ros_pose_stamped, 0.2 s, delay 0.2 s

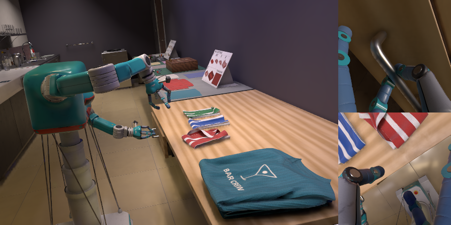R 492 -247 994, 37 6 -93, -92 -13 -37, 43, tips 0 -28 123, 93 0 111, 0 28 123, -95 0 110. L 461 202 695, 98 0 -20, 20 26 94, 0, tips 0 7 122, 77 0 121, 0 1 123, -84 0 118. Base. Camera 323 -1601 1357, 13 95 -29, 98 -17 -11
right_pose: {position: {x: 0.4921, y: -0.2472, z: 0.9945}, orientation: {x: -0.741, y: 0.645, z: -0.121, w: 0.146}}
right_gripper: {position: 0.0431}
right_thumb: {thumb_x: 0.0000, thumb_y: -0.0281, thumb_z: 0.1233}
right_index: {index_x: 0.0931, index_y: 0.0000, index_z: 0.1113}
right_middle: {middle_x: 0.0000, middle_y: 0.0284, middle_z: 0.1232}
right_ring: {ring_x: -0.0950, ring_y: 0.0000, ring_z: 0.1097}
left_pose: {position: {x: 0.4607, y: 0.2021, z: 0.6950}, orientation: {x: 0.470, y: 0.617, z: 0.383, w: 0.502}}
left_gripper: {position: 0.0000}
left_thumb: {thumb_x: 0.0000, thumb_y: 0.0068, thumb_z: 0.1225}
left_index: {index_x: 0.0773, index_y: 0.0000, index_z: 0.1209}
left_middle: {middle_x: 0.0000, middle_y: 0.0012, middle_z: 0.1228}
left_ring: {ring_x: -0.0845, ring_y: 0.0000, ring_z: 0.1176}
base: {forward: 0.0000, left: 0.0000, turn_left: 0.000}

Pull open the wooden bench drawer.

right_pose: {position: {x: 0.4918, y: -0.2472, z: 0.9946}, orientation: {x: -0.741, y: 0.645, z: -0.121, w: 0.146}}
right_gripper: {position: 0.0433}
right_thumb: {thumb_x: 0.0000, thumb_y: -0.0275, thumb_z: 0.1233}
right_index: {index_x: 0.0964, index_y: 0.0000, index_z: 0.1081}
right_middle: {middle_x: 0.0000, middle_y: 0.0278, middle_z: 0.1232}
right_ring: {ring_x: -0.0968, ring_y: 0.0000, ring_z: 0.1079}
left_pose: {position: {x: 0.4415, y: 0.2021, z: 0.6934}, orientation: {x: 0.470, y: 0.617, z: 0.382, w: 0.502}}
left_thumb: {thumb_x: 0.0000, thumb_y: -0.0211, thumb_z: 0.0986}
left_index: {index_x: 0.0753, index_y: 0.0000, index_z: 0.1219}
left_middle: {middle_x: 0.0000, middle_y: 0.0375, middle_z: 0.0842}
left_ring: {ring_x: -0.0805, ring_y: 0.0000, ring_z: 0.1196}
